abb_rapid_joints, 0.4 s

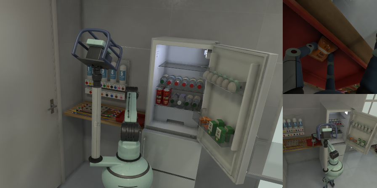R joints 1 55 63 -3 52 -79, 671 -19 20, 10 -4 -99, 17 98 -2, 96, tips 0 -46 147, 97 56 127, -7 7 147. Torso joints 317. Base. Camera -1221 38 925, 95 -7 -31, -5 -100 7
MoveAbsJ [0.8,55.1,62.7,-2.7,52.0,-79.3], vmax, fine, tool0;
g_MoveTo 96.0;
Set_thumb [0.0,-46.0,147.3];
Set_index [97.4,56.3,126.8];
Set_middle [-7.0,6.6,147.4];
Set_torso [316.9];
Set_base [0.0,0.0,0.0];

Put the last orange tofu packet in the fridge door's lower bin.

MoveAbsJ [0.8,52.0,62.3,-2.6,55.6,-79.5], vmax, fine, tool0;
g_MoveTo 93.0;
Set_thumb [0.0,-43.7,147.2];
Set_index [97.6,56.4,126.5];
Set_middle [-7.4,4.3,146.8];
